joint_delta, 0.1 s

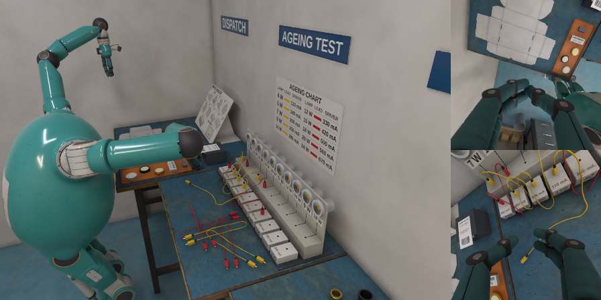R joints 101 59 -86 122 56 -71 -141, 507 -105 146, 55 7 -83, -45 -81 -36, 24, tips 0 -21 146, 12 20 147, -12 20 146. L joints 22 131 8 75 -52 112 -91, 330 511 467, 0 0 -100, 0 -100 0, 0, tips 0 6 145, 12 -3 146, -12 -3 146. Torso joints 460. Base. Camera -40 -1202 824, 47 76 -45, 84 -54 -3

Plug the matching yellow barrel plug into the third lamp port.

R492400546371678463528501t500500500i500500500m500500500 L496500501501501498500501t500498499i500501499m500501499 T501 B500500500
